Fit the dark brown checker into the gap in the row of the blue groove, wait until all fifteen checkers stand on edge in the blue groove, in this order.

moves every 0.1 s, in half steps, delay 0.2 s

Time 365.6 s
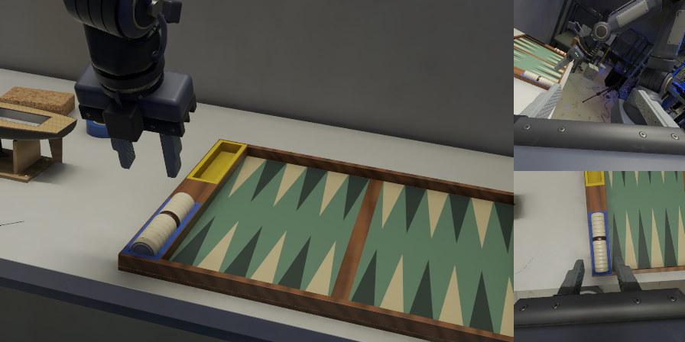C525 R478592442510591541597500476044e460473378 L392553438593507465471457415110e318489412

hold
hold
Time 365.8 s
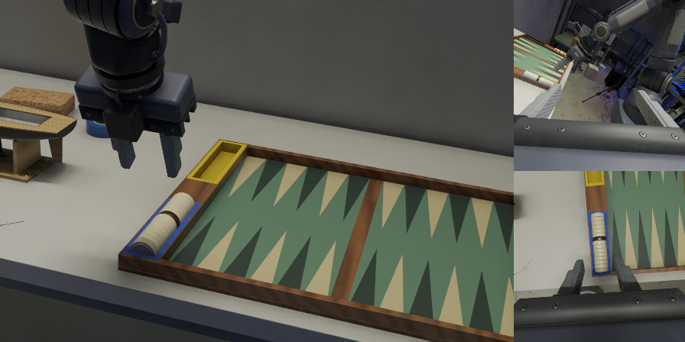C525 R478592442510591541597500476044e460473378 L392553438593507465471457414110e318489412

hold
hold
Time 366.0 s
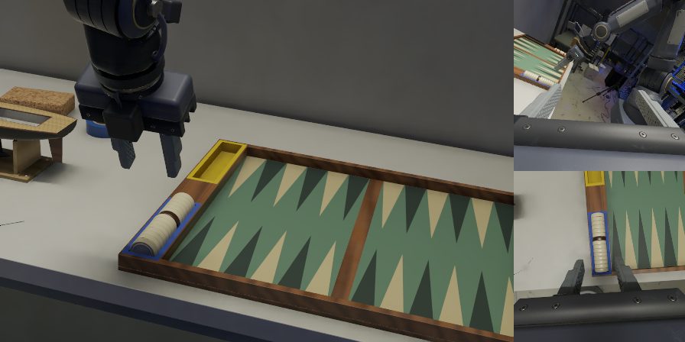C525 R478592442510591541597500476044e460473378 L392553438593507465471457414110e318489412

hold
hold
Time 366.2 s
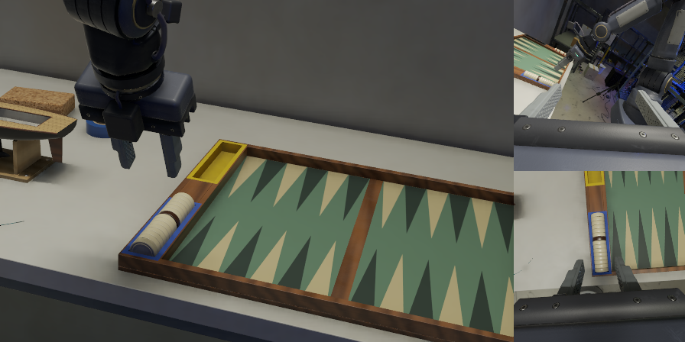C525 R478592442510591541597500476044e460473378 L392553438593507465471457414110e318489412

hold
hold
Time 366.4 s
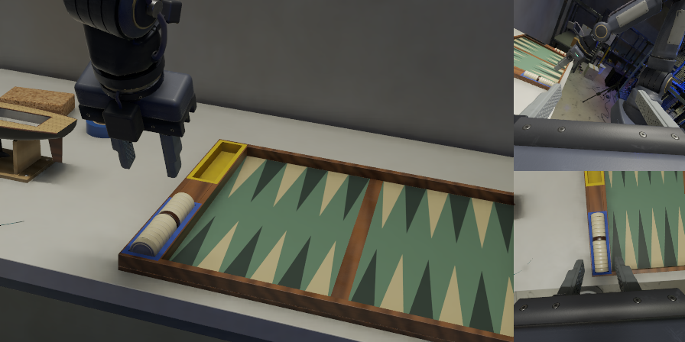C525 R478592442510591541597500476044e460473378 L392553438593507465471457414110e318489412

hold
hold
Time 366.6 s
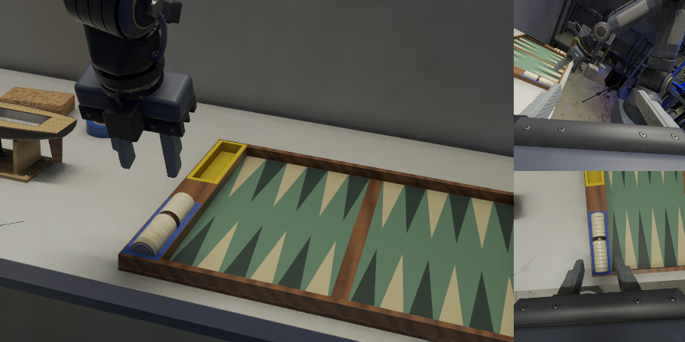C525 R478592442510591541597500476044e460473378 L392553438593507465471457414110e318489412

hold
hold
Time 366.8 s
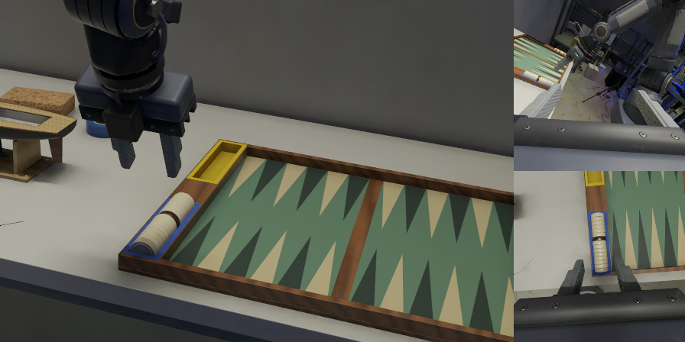C525 R478592442510591541597500476044e460473378 L392553438593507465471457414110e318489412

hold
hold
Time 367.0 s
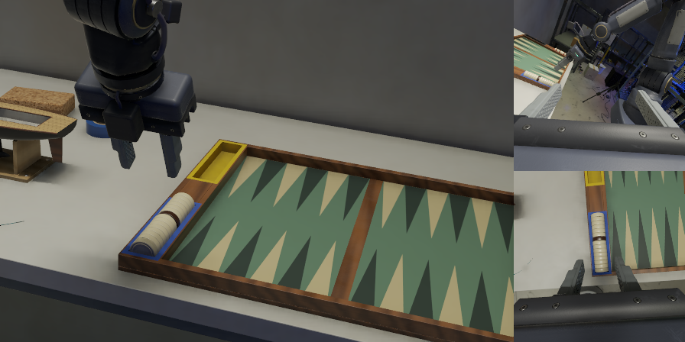C525 R478592442510591541597500476044e460473378 L392553438593507465471457414110e318489412

hold
hold
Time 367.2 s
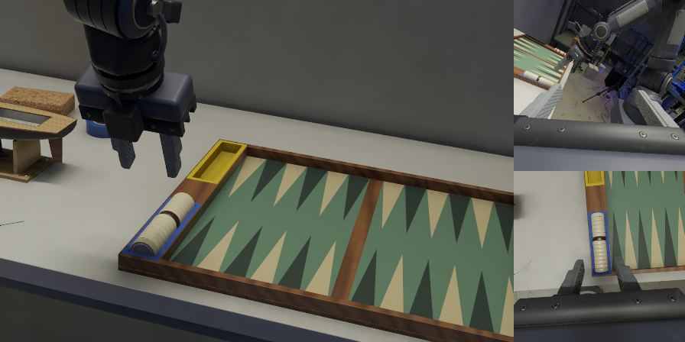C525 R478592442510591541597500476044e460473378 L392553438593507465471457414110e318489412

hold
hold
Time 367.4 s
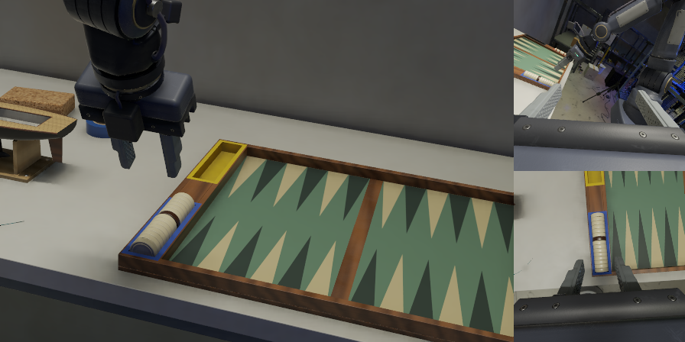C525 R478592442510591541597500476044e460473378 L392553438593507465471457414110e318489412

hold
hold
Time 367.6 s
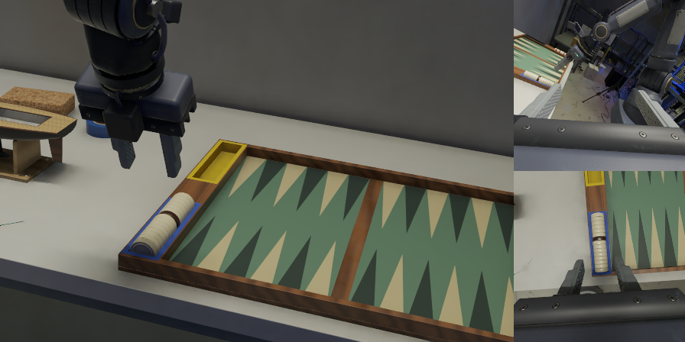C525 R478592442510591541597500476044e460473378 L392553438593507465471457414110e318489412

hold
hold
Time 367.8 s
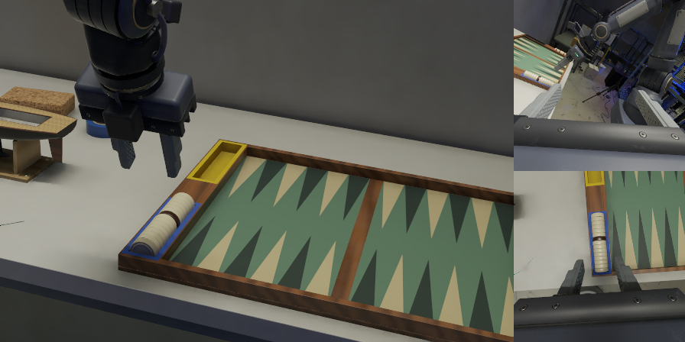C525 R478592442510591541597500476044e460473378 L392553438593507465471457414110e318489412

done
